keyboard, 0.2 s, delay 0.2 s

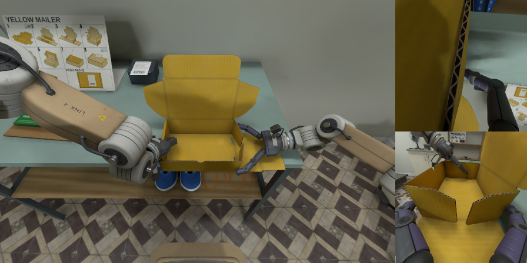R 119 484 338, -98 21 2, 2 -2 100, 126, tips 0 -92 134, 0 91 135. L -107 480 363, 13 63 76, -98 18 2, 3, tips 0 12 143, 0 -7 145. Base. Head 0 50. Camera 517, 0 77 64, 100 0 0

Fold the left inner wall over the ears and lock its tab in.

L> f4 s1 j3 x3 thumb 0 4 3 index 0 -6 4
